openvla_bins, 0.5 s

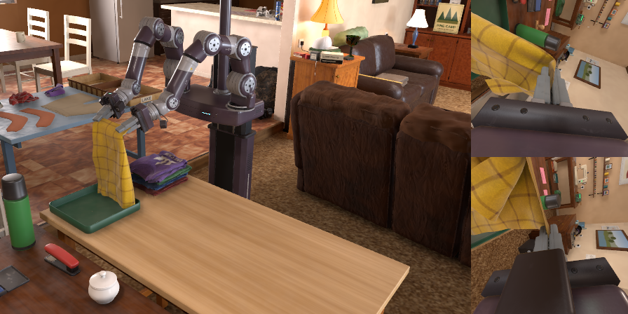R -522 -139 1711, -41 66 -63, -18 -73 -66, 6. L -419 -94 1645, -73 55 -41, -18 -73 -66, 7. Base. Camera 1711, 5 -91 -40

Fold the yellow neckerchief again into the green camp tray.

114 153 120 130 131 127 1 114 152 120 130 127 126 18 128 128 128
